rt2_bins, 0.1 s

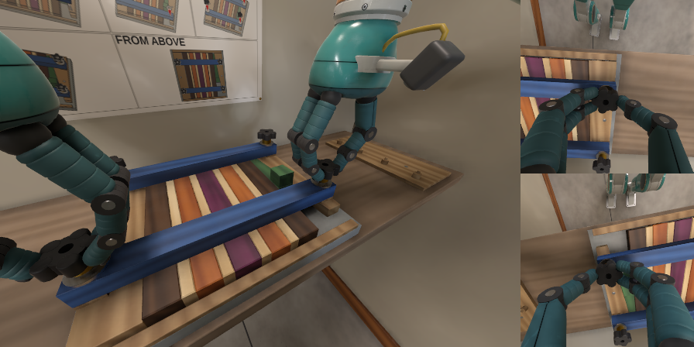R 348 -194 91, 1 4 -100, 3 100 4, 24, tips 0 -21 145, 12 20 146, -12 20 147. L 319 76 91, 0 -1 -100, -11 99 -1, 25, tips 0 21 145, 12 -20 146, -12 -21 146. Base. Head -22 33. Camera 191 -33 211, 78 -31 -55, -37 -93 0

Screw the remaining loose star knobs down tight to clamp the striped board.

0 128 128 128 128 128 161 190 128 126 128 128 129 128 128 129 128 129 128 128 128 129 161 191 128 129 128 128 127 128 128 127 128 128 128 128 128 128
